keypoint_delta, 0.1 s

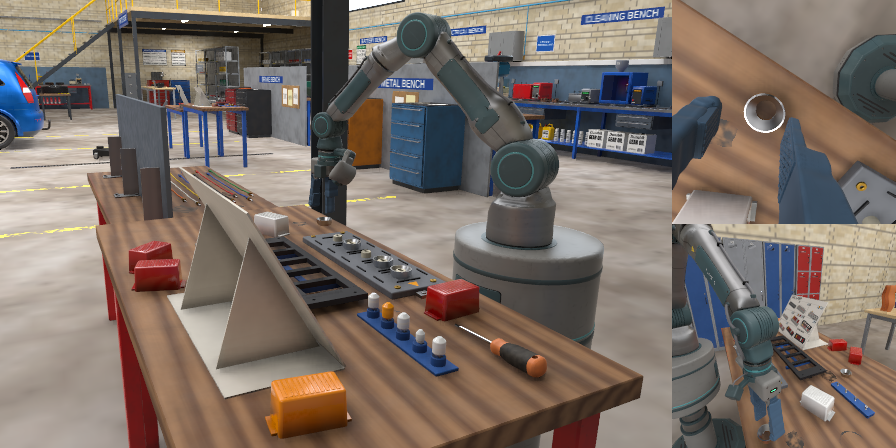R -18 387 1647, 0 100 1, 67 0 -74, 59. Base. Camera 1301, 0 25 97, 100 -1 0

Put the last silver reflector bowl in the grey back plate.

R504522501 B500500500
